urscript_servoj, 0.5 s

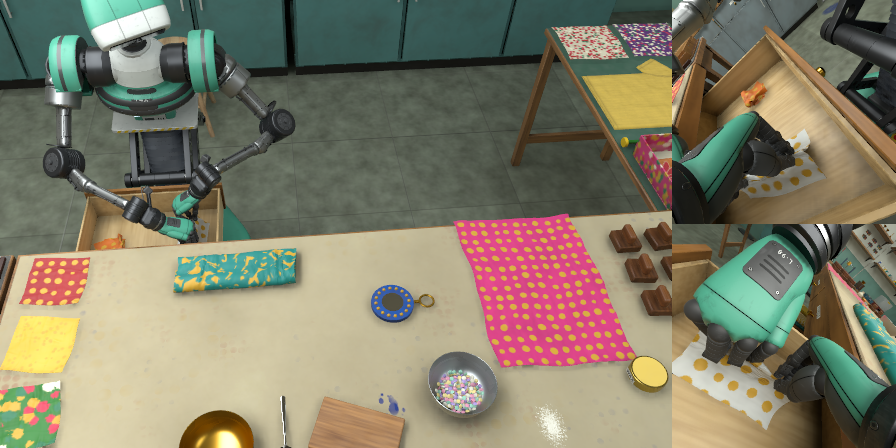R joints 52 10 -58 77 70 -63 -46, 476 115 766, 0 10 -99, 0 99 10, 0, tips 15 37 125, 22 50 125, 4 47 126, -13 47 122, -28 49 110. L joints 24 45 -36 117 68 -78 -46, 367 115 765, 0 10 -99, 1 99 10, 0, tips 16 -36 126, 22 -49 125, 5 -49 126, -13 -47 122, -27 -49 110. Torso joints 225. Base. Camera 1759 421 2270, -66 8 -75, 10 99 1
servoj([0.9124, 0.1825, -1.0059, 1.3386, 1.2266, -1.0985, -0.7958]) # right
rq_move(255) # right
set_thumb([0.015, 0.037, 0.125]) # right
set_index([0.022, 0.050, 0.125]) # right
set_middle([0.004, 0.047, 0.126]) # right
set_ring([-0.013, 0.047, 0.122]) # right
set_little([-0.028, 0.049, 0.110]) # right
servoj([0.4272, 0.7798, -0.6269, 2.0491, 1.1951, -1.3535, -0.8074]) # left
rq_move(255) # left
set_thumb([0.016, -0.036, 0.126]) # left
set_index([0.022, -0.049, 0.125]) # left
set_middle([0.005, -0.049, 0.126]) # left
set_ring([-0.013, -0.047, 0.122]) # left
set_little([-0.027, -0.049, 0.110]) # left
set_torso([0.225])
set_base([0.000, 0.000, 0.0000])

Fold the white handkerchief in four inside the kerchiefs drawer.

servoj([0.8371, 0.1965, -0.9036, 1.3730, 1.3682, -1.0297, -0.9280]) # right
rq_move(254) # right
set_thumb([0.016, 0.050, 0.121]) # right
set_index([0.020, 0.042, 0.122]) # right
set_middle([0.004, 0.045, 0.124]) # right
servoj([0.5688, 0.7569, -0.7102, 2.1032, 1.0846, -1.5660, -0.6511]) # left
set_thumb([0.016, -0.052, 0.121]) # left
set_index([0.020, -0.042, 0.123]) # left
set_middle([0.004, -0.045, 0.124]) # left
set_base([0.000, 0.000, -0.0002])
